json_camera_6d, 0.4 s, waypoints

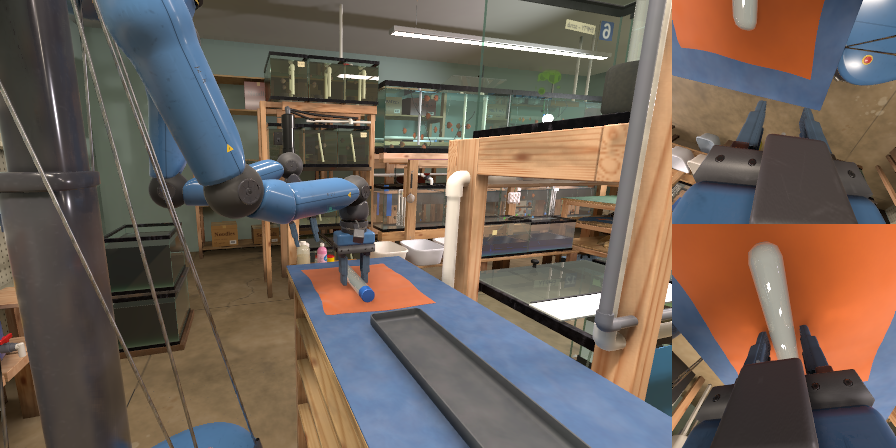R 46 139 833, 1 98 19, 97 -6 24, 44. L -88 47 980, 19 95 24, -95 24 -20, 50. Base. Camera 314, 0 -98 -19
{"right": {"position": [0.046, 0.139, 0.833], "rotation": [-0.249, -0.184, 0.951, 0.968, -0.060, 0.242], "gripper": 0.044}, "left": {"position": [-0.088, 0.047, 0.980], "rotation": [0.252, 0.183, -0.950, -0.948, 0.244, -0.204], "gripper": 0.050}, "base": [0.000, 0.000, 0.000]}

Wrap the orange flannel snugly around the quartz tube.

{"right": {"position": [0.044, 0.121, 0.827], "rotation": [-0.249, -0.182, 0.951, 0.967, -0.099, 0.234], "gripper": 0.050}, "left": {"position": [-0.086, 0.052, 0.973], "rotation": [0.252, 0.187, -0.949, -0.950, 0.233, -0.206], "gripper": 0.050}, "base": [0.000, 0.000, 0.000]}
